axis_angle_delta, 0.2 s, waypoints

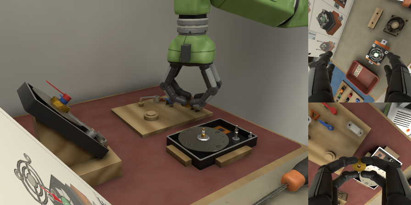R 428 -491 60, 0 0 -100, -25 97 0, 5, tips 19 -11 130, 18 11 131, -18 9 130, -18 -11 131. L 611 -56 148, 40 -19 -90, -92 -10 -38, 126, tips 18 74 147, 18 -74 147, -18 -74 147, -18 74 147. Camera 887 -235 273, -74 -57 -37, -60 80 -3

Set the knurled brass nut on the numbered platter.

right position: 1.1 1.2 0.0; rotation: 0.04 -0.03 1.00 10.0; gripper: 0.0; thumb: 0.0 0.2 -0.1; index: 0.0 -0.5 -0.2; middle: 0.0 -0.2 -0.2; ring: 0.0 0.5 -0.2
left position: 0.0 0.0 0.0
